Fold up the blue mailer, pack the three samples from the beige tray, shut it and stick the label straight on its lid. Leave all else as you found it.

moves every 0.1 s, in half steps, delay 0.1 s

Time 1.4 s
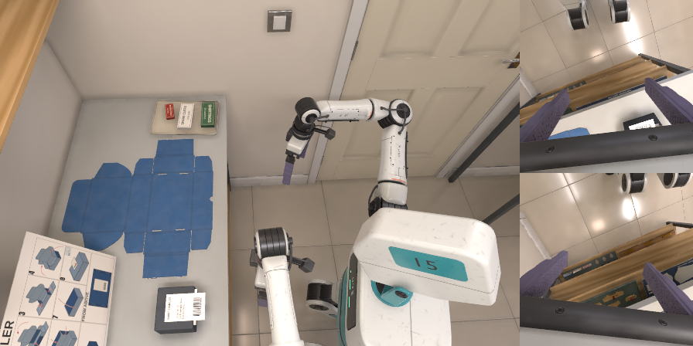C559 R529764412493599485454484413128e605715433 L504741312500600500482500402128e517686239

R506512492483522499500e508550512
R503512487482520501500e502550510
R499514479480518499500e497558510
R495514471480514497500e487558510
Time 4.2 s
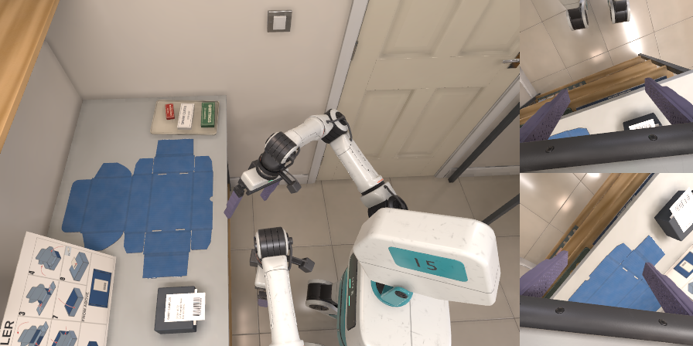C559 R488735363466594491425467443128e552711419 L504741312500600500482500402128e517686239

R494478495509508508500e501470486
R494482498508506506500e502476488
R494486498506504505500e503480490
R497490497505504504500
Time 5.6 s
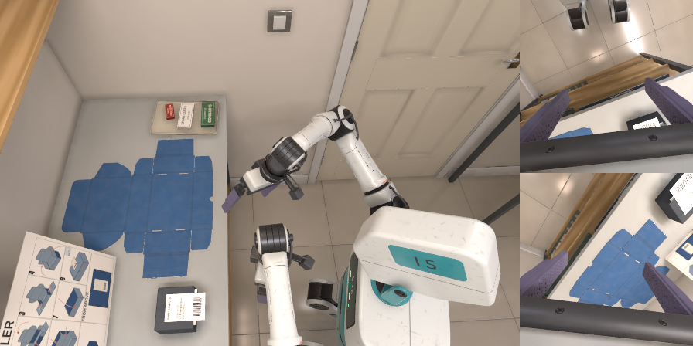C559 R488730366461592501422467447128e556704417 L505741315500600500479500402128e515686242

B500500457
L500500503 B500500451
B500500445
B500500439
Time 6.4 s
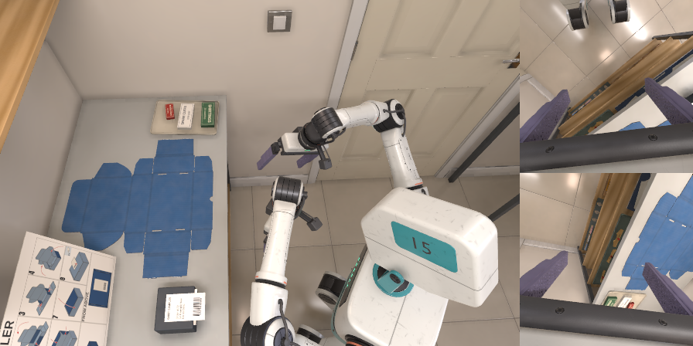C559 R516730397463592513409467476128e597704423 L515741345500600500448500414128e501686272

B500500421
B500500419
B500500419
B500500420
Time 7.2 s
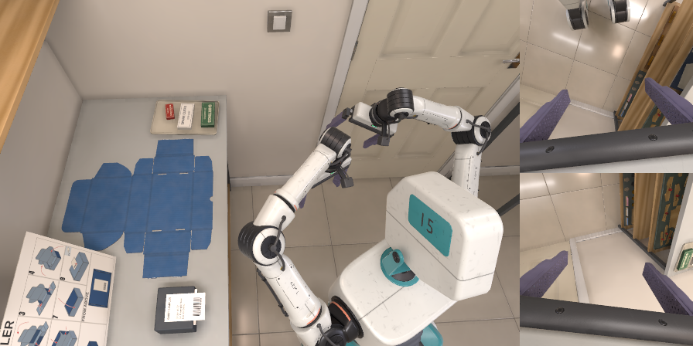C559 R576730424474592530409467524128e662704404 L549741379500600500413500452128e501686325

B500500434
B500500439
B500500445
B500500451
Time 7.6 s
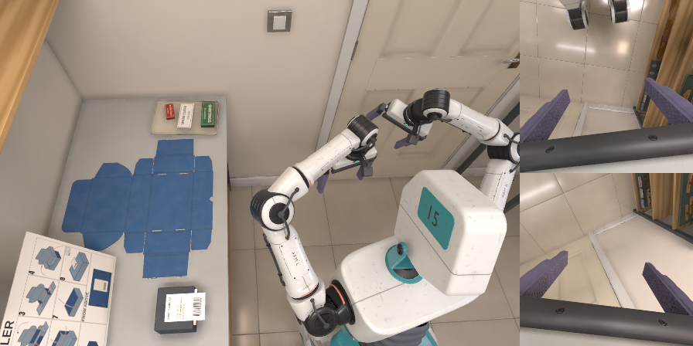C559 R599730426480592534415467540128e677704393 L564741386500600500405500468128e506686339

B500500458
R499500502 B500500465
L498500499 B500500473
B500500481
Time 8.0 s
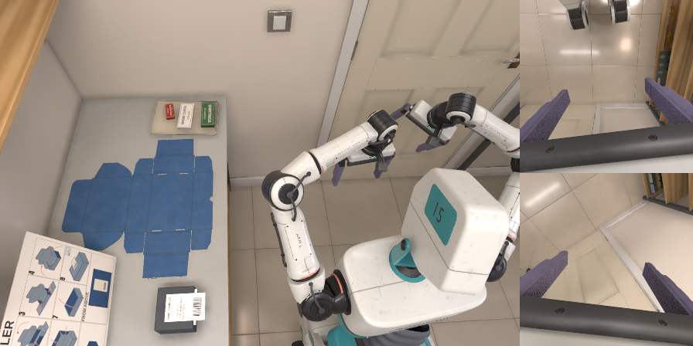C559 R616730424485592536421467551128e689704382 L576741390500600500402500481128e512686351

R498500499 B500500488
R497500500 B501500496
B508500500
B518500501
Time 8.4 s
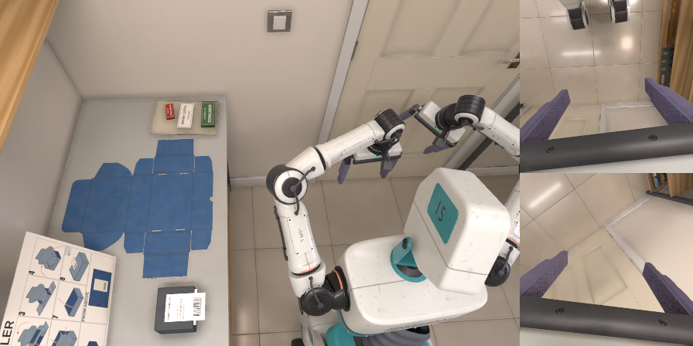C559 R620730424486592537423467554128e692704378 L579741391500600500401500485128e514686355

B530500500
B540500499
B549500499
B556500500
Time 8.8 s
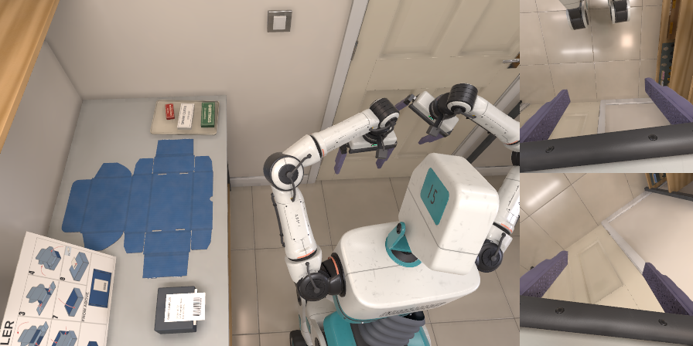C559 R618730438487592537423467554128e689704396 L577741405500600500401500485128e511686372

B561500500
B563500500
B564500500
B563500500
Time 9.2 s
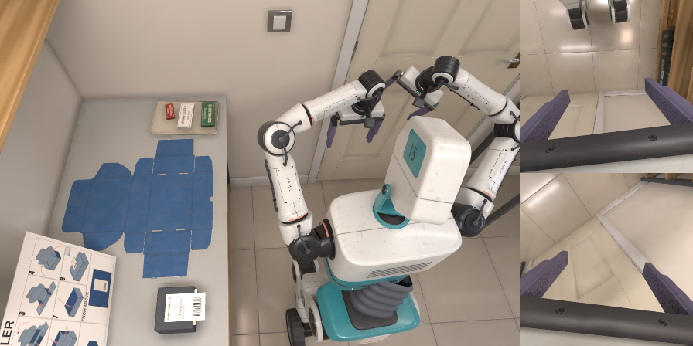C559 R614730462487592537423467554128e686704416 L573741429500600500401500485128e508686393

B560500500
B554500500
B547500500
B538500500
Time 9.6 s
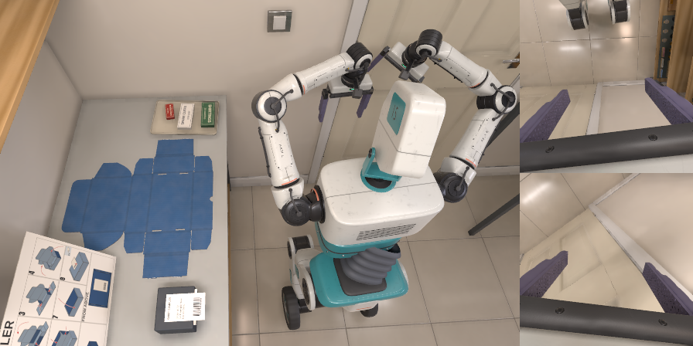C559 R610730489487592537423467555128e682704443 L569741455500600500401500485128e504686419

B529500500
B518500500
hold
L500498497 B500500503
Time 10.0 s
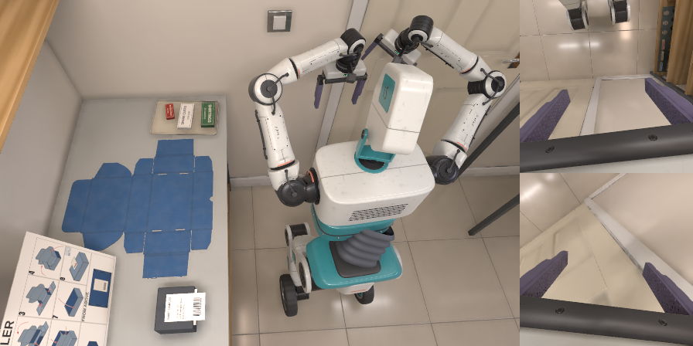C559 R608730502487592537423467555128e680704456 L567741469500600500401500485128e502686433

B499500509
B500500516
B501500522
B501500529
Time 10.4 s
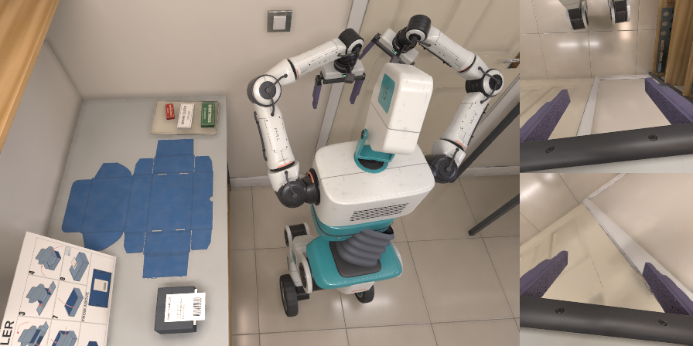C559 R605730502486592537422467552128e678704459 L564741468500600500402500482128e500686430

R498500499 L498500499 B501500535
B500500541
B500500546
B500500551
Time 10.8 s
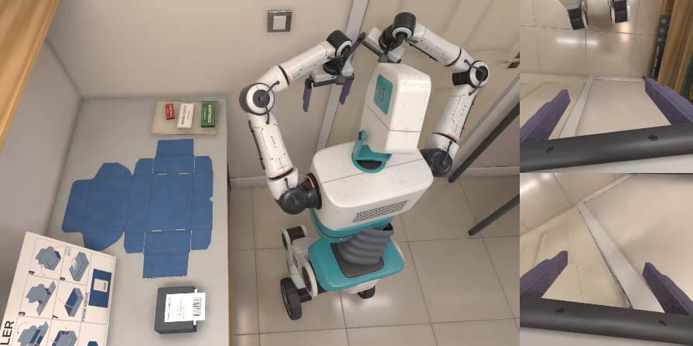C559 R591730504482592535416467544128e668704468 L555741466500600500404500472128e495686421

R499500502 B500500556
B500500561
B500500566
B500500570
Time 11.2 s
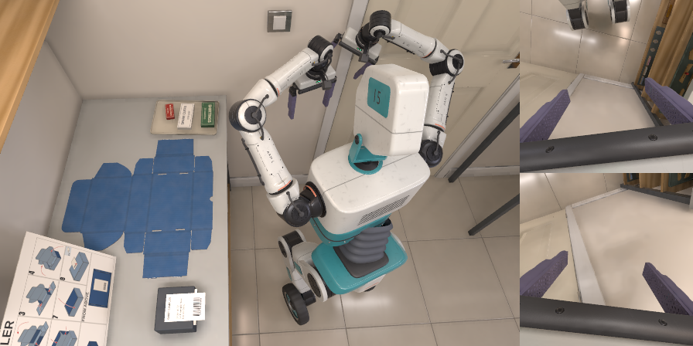C559 R566730503475592530409467527128e646704485 L538741458500600500411500454128e487686400

R498500499 L498500499 B500500573
B500500575
B500500578
B500500580
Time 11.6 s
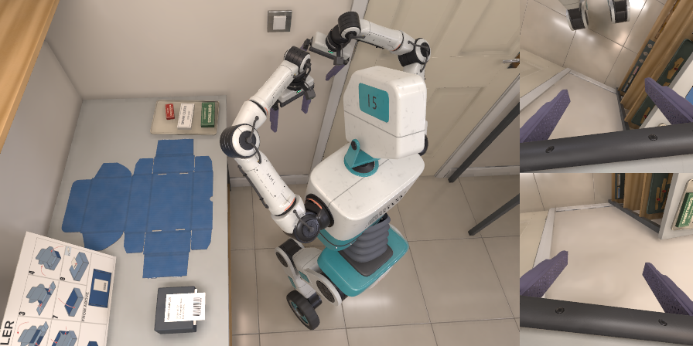C559 R541730497470592525406467508128e626704494 L523741447500600500422500437128e485686383

B500500581
B500500582
B500500583
B500500583
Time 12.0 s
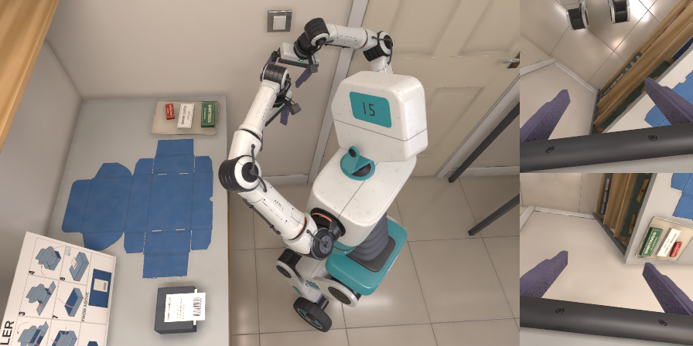C559 R509730480464592516407467481128e588704501 L506741427500600500443501418128e488686352

B500500582
B500500581
B500500579
B500500577
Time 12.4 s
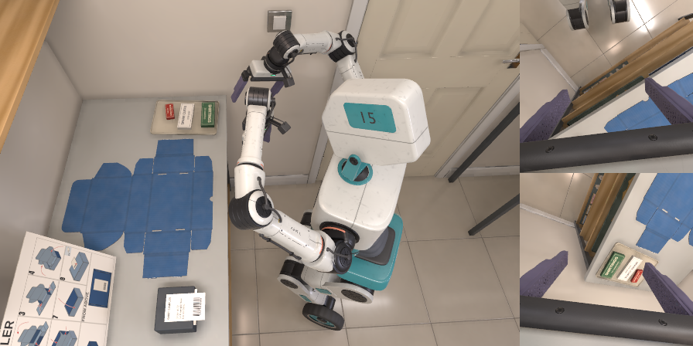C559 R486730458461592506415467459128e557704498 L496741406500600501466501406128e497686329

B500500574
B500500571
B500500568
B500500564
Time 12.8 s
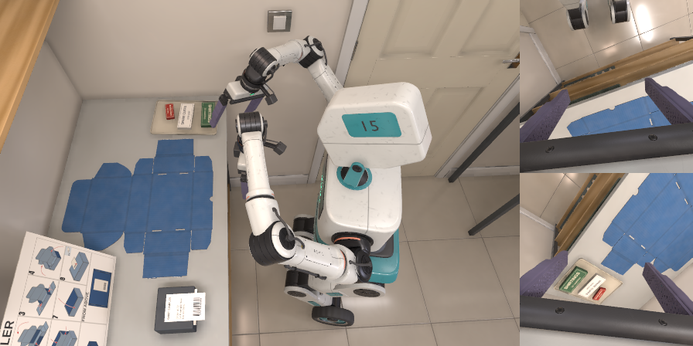C559 R472730436461592498425467442128e536704492 L492741387500600501485501401128e507686315

B500500559
L499500502 B500500554
B500500549
R500500503 B500500544
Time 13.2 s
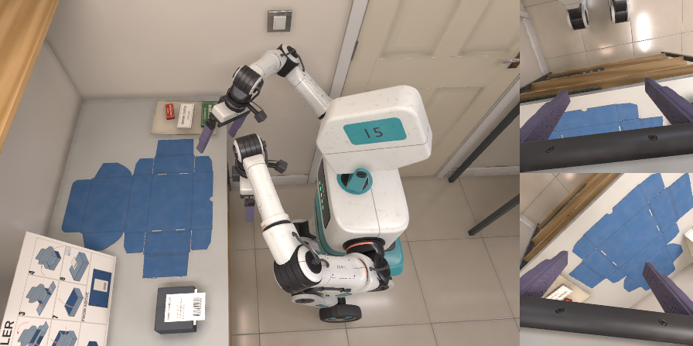C559 R463730414462592491437467429128e516704481 L491741370500600501504501400128e520686301

B500500538
B500500532
B500500525
B500500519
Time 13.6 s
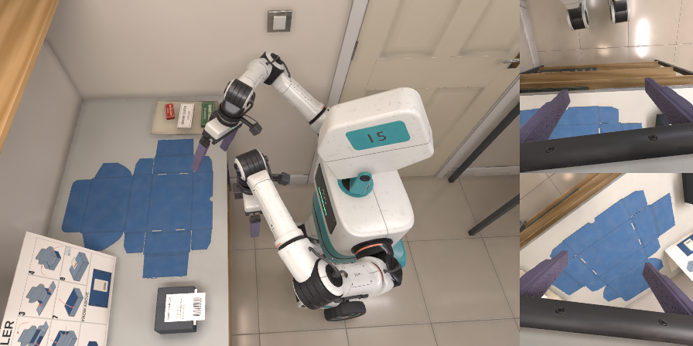C559 R459730399463592486447467422128e502704471 L493741358500600501517501401128e531686293

B500500513
R500500503 L500500503 B500500507
hold
hold
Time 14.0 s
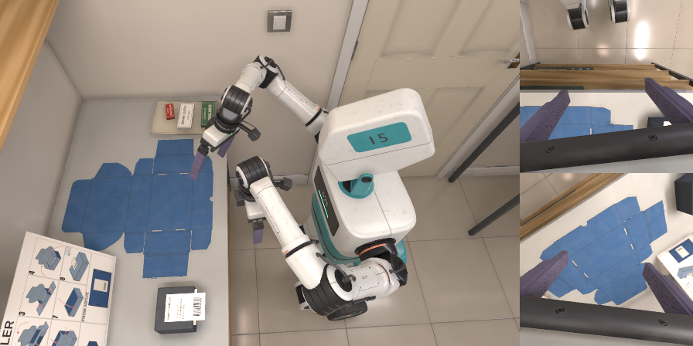C559 R458730395464592485450467420128e500704469 L494741355500600500520500402128e533686292

hold
hold
R476512517496508502460 L468512502503486505460
R450524534492516507460 L435522504508474512460
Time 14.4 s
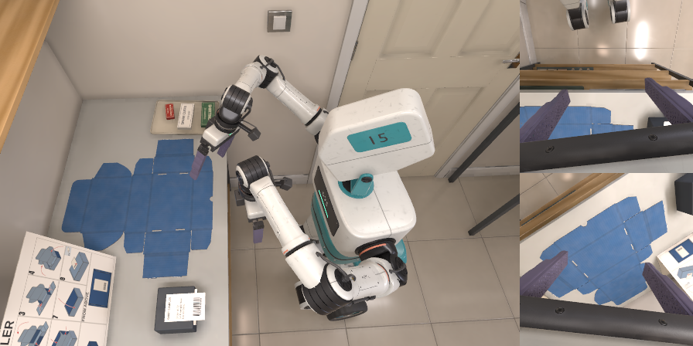C559 R458730395463592485449466421128e500704469 L493741355499600501522501402128e533686292

R439530541489520507460 L422526504510470513460
R442528541491520505500 L423524503512470514500
R445528540492520507460 L422524501512468514460e490508502
R443528542491518508460 L422524499510468513460
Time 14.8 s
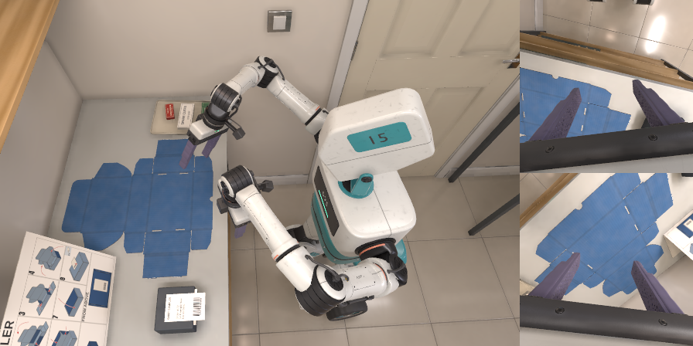C559 R445737404457589484440459432088e501710475 L476747356489599507543511410078e530690293

R443526542491518508460 L423520497509470515460
R443526542492520507460 L423520494510470516460
R445526543492520507460 L422520491510470516472
R445526546491518508460 L421518490512470514500
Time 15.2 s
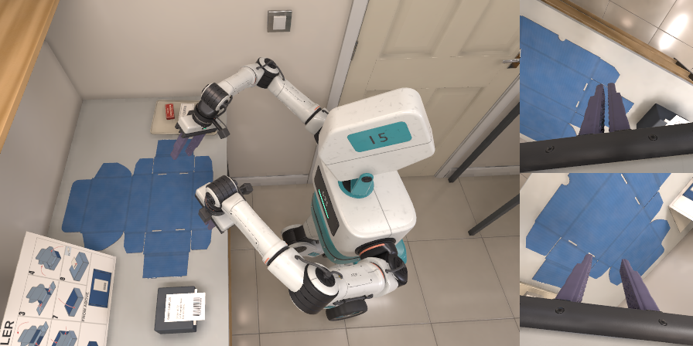C559 R432743413450586485433451444048e502716480 L459752355477597510561523424000e527692294

R445526546489518507460 L422516489510470513500
R445526546489520507460 L423516484509470515500e489510514
R447526547492520507478 L423516481510468516500
R448524548492518507500 L424512480510468516500
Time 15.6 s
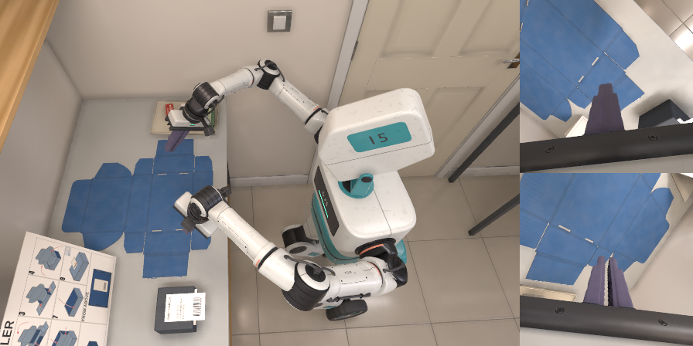C559 R420749424444582486428444458006e504721485 L441756352465593510574535443000e523696296

R447524547491518508500 L425512478509470515500
R448524548491518508500e507512511 L424514477510470513500
R448524548492518507500 L426512474512470514500
R450524550492518507500 L429512471510470516500
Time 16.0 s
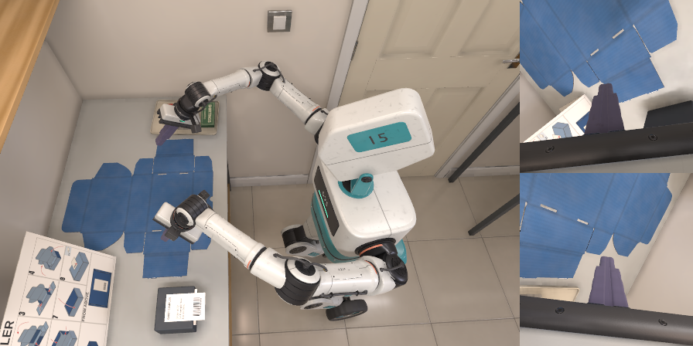C559 R408754434439578489426438472000e505725487 L424759347454588508582546465000e519701300

R450526552491520508500 L428510468509470515500
R450526552491520508500 L429510466509470515500
R452528551492518507500 L431512465509468515500
R457532545492516507500 L435516466510470513500
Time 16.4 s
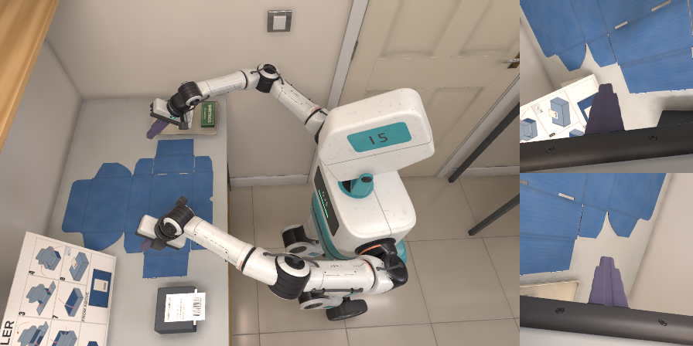C559 R397760446434574493426433488000e504729487 L409761340443582502582557488000e515707304

R469548532493512505500 L447540473508476512500
R483558517497506503500 L462558480505484509500
R494538508 L479542491502492507500
hold
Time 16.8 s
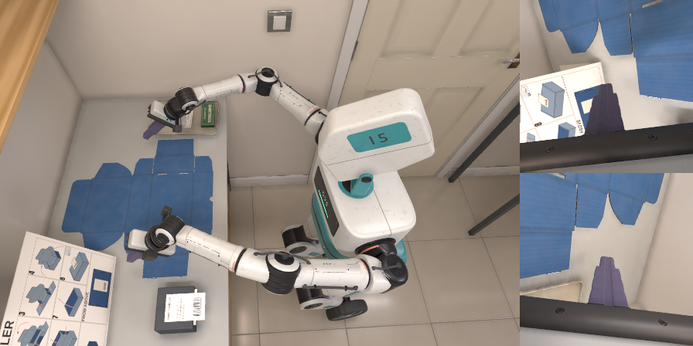C559 R391771452431573496428431495000e504733488 L398771334438578497578562504000e511716309

R501498498
hold
hold
hold
R500504500 L500504500
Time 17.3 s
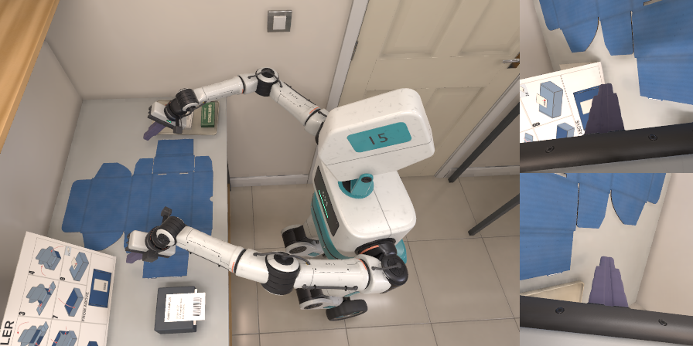C559 R391771452431572496428431495000e504734488 L398771334437577496577563504000e511716309

R500516500e500512500 L500518500e501514506
R500530500e500526500 L500532500e501528506
R500534500e500534500 L500532500e500534503
R500524500e500524500 L500522500e497524500
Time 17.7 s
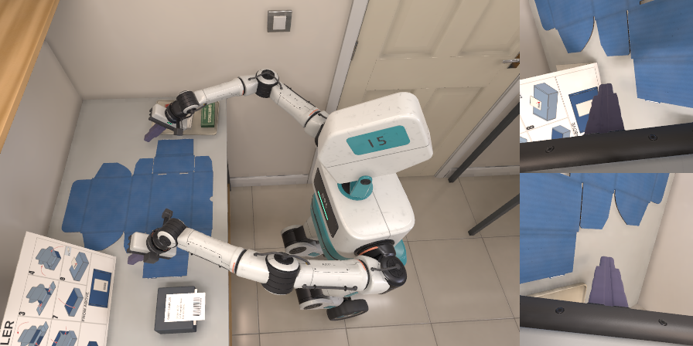C559 R391775452431572496428431495000e504737488 L398775334437578496578563504000e511719310

hold
hold
hold
hold
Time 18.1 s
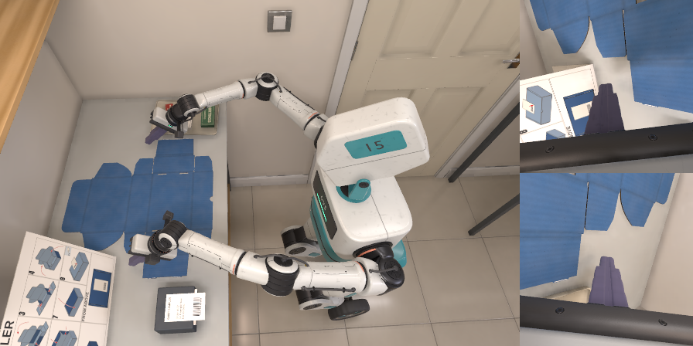C559 R391778452431572496428431495000e504740488 L398778334437578496577563504000e511722309

hold
R501520498 L500520500
R501540498 L501540498
R500548500 L500548500
R500544500 L500542500
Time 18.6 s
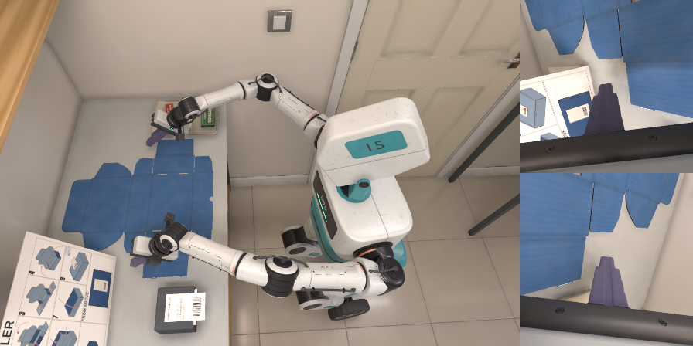C559 R391783451431572496428431495000e505742488 L398784334437578496578563504000e510725308

R501528498 L500526500
hold
hold
hold
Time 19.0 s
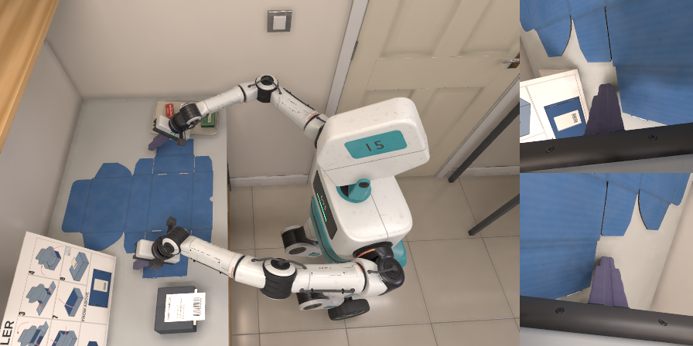C559 R391788451431572496428431495000e505743489 L398788334437577496577563504000e510726308

R502502501 L503500500
R507504501 L507504501
R514506501 L514506501
R524508502 L523508500
R537510502 L537512502
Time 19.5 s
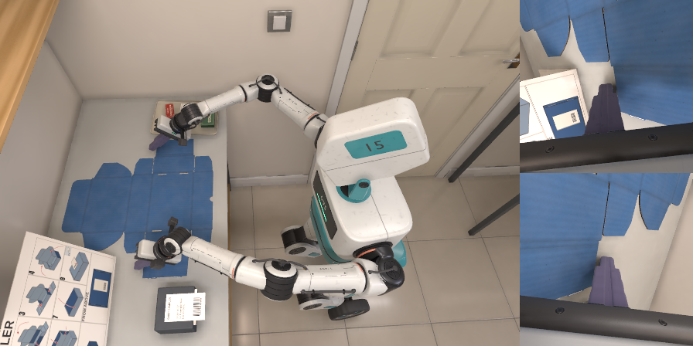C559 R393788451430572496428430495000e507743491 L400788334437577496577564505000e511723306

R552510503 L552514503
R560510505 L562514503
R562510503 L565514506
R562512503 L564514503
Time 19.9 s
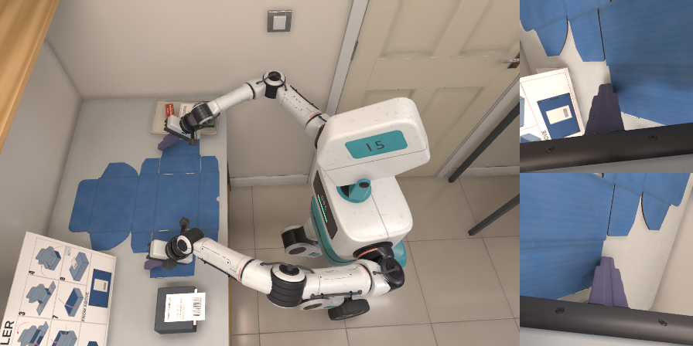C559 R404788452430571496429430496000e515744497 L411788334435576497576565505000e516713299

R562510503 L564514503
R562512503 L564514503
R562512503 L565512506
R559510504 L562512503
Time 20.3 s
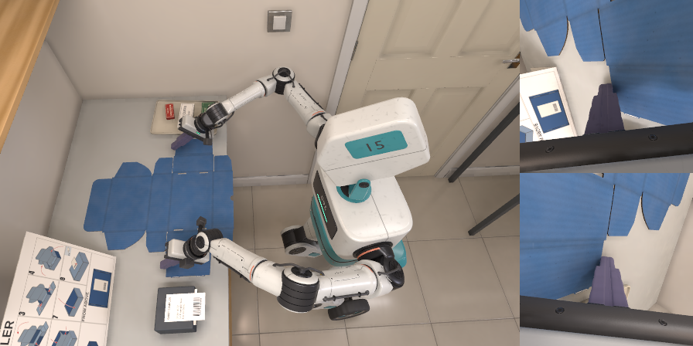C559 R415788452430571496429429496000e522745502 L422788335435576497576565505000e521706297

R549510503 L552512503
R539512503 L542512503
R530512501 L533512503
R522512502 L524512502
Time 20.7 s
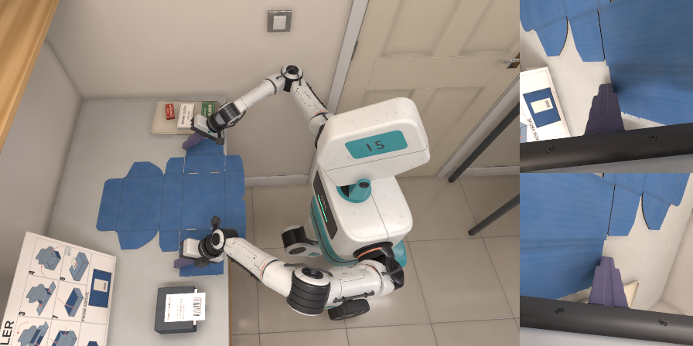C559 R425788453430571496429430496000e529746505 L432788335435576497576565505000e525701294

L514512501
R507512501
hold
hold
R510468500499502492540 L506482502502500494540e502508478
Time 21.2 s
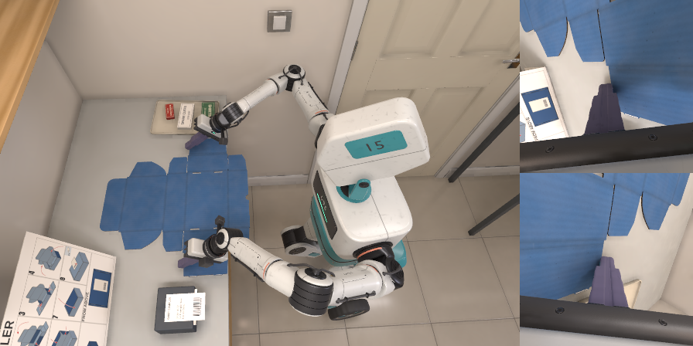C559 R427788453430571496429429496000e531746506 L434788336436576497576564505000e526700294

R516432503497504488540 L506454505505504491540e507516457
R521436499491508482540 L501446508508510491540e503524451
R531472499486512473540 L500462513511514486540
R536498500485514470540 L499478514514516483540
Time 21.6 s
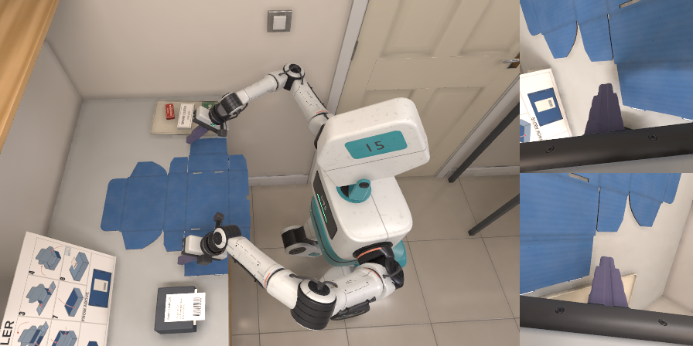C559 R431778453436577495423436500006e529744505 L436781337440580501580560504000e527703287

R538510500487516469532 L500484516515518484524
R537512499487516469500 L503486515514518486500
R536514500484516469500 L504488514516518487500
R537514499484514469500 L507488516516518490500
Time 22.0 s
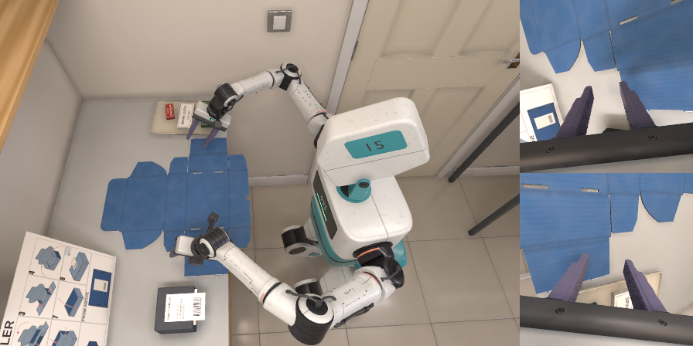C559 R439779453455589493411456516060e525742503 L436776340451585517587550499045e526709281

R538514497485514470500 L510486516518516491500
R538510494485516470500 L515486517519516492500
R539504493485516470500 L517486517519518495500
R536500490485514470500 L520488516520518501500
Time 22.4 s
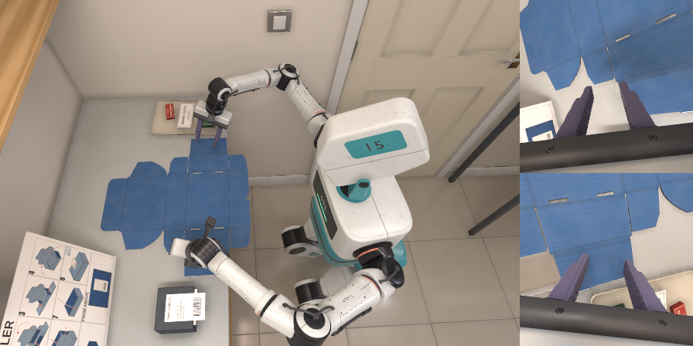C559 R447782453475596485407480531060e523742502 L438773344461585535590544494045e525715276

R536498488485514467500 L523486516520516503500
R535494485485514467500 L527488514522514505500
R537490483485514470500 L528488513522514508500
R535486482485516470500 L530490511520514511500
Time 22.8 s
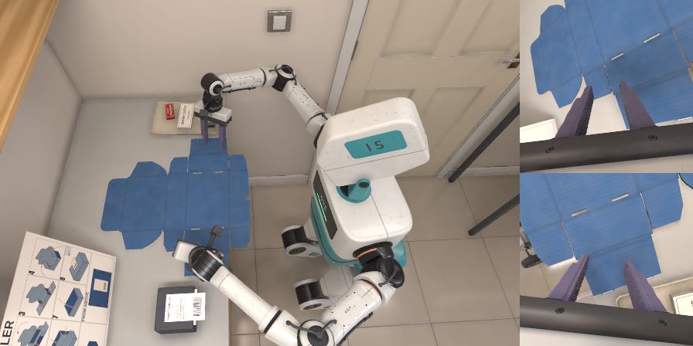C559 R456781450499597474410510543060e520741500 L444770347465576554587548490045e530723266

R535484479485516470500 L532490511518514512500
R533482478485514470500 L532492508519514515500
R532482479484514469500 L535494505516512518500
R529480480484514469500 L535496505516512518500
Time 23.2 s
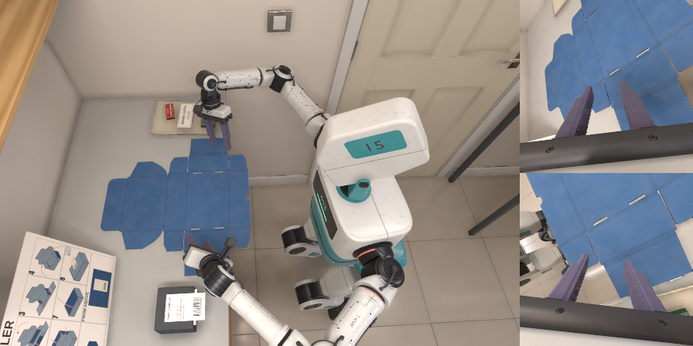C559 R463777446514592464419532550060e518741499 L450768349463565566581557488045e534729259

R528476478485514470500e494494495 L535496505515512517500
R523474478485514470500 L534496502513512518500
R518470478485514470500 L534496502515512520500
R512468479484516469500 L533498501514512521500
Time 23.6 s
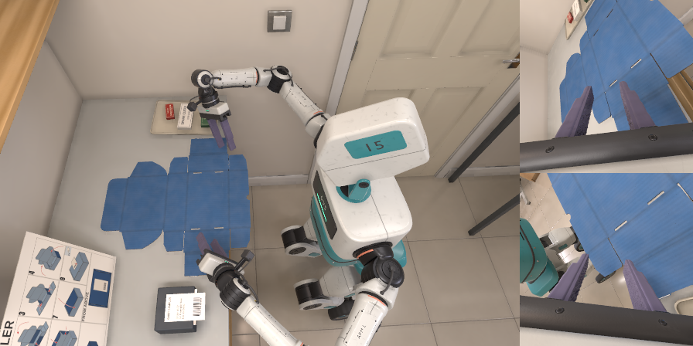C559 R470771440532580450438558553060e516740497 L459767350461550577569571489045e544739250

R508464478484516469500 L533498501512512520500
R505462478485514470500 L534498499509512520500
R502460478485514470500 L532500498510510523500
R500460477484514469500 L531502497510510523500
